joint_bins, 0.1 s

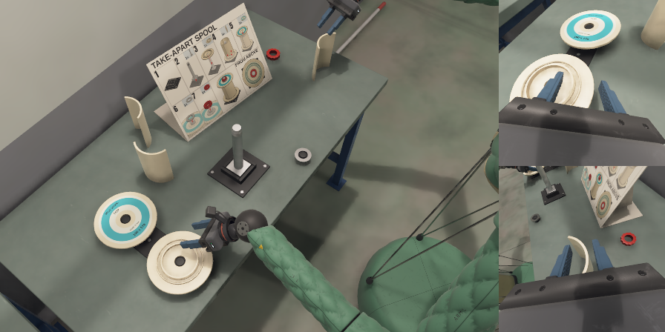R joints 26 53 -33 95 -78 58 -62, 776 -328 200, 25 77 -59, 95 -31 0, 39. L joints -1 37 -11 101 -8 -51 -146, 753 519 71, 77 35 -54, 20 -93 -31, 67. Torso joints 870. Camera 326 867 1258, 29 -45 -84, -84 -54 -1

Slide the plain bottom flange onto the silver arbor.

128 128 128 128 128 128 128 90 128 127 128 126 127 130 128 155 128
